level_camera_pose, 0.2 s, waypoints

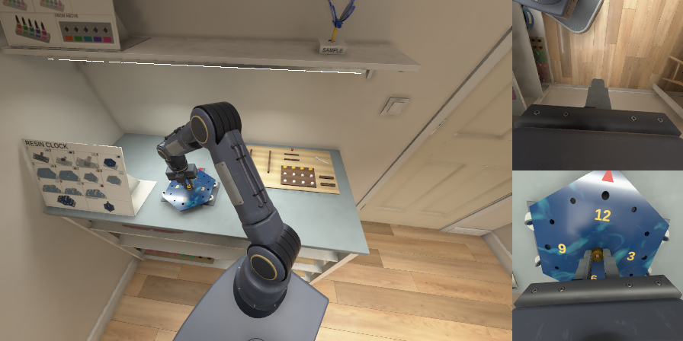R -306 633 464, 0 100 0, 99 0 11, 19. L -385 434 -267, 0 100 1, -13 0 -99, 0. Base. Head -54 49. Camera 685, 0 75 66, 100 0 0
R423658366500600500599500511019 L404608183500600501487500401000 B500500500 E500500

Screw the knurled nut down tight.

R424658366500600499589500453000 L404608183499600501485501401000 E501500
